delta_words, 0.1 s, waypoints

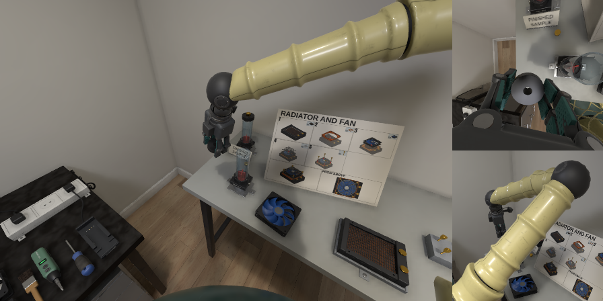R -38 385 496, -14 95 29, 61 32 -73, 53. Base. Camera 588, 0 64 77, 100 0 0

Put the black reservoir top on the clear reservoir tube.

R right 16 up 17 near 2 tipnear 2 ccw 18 tipright 7 close 10 B500500500
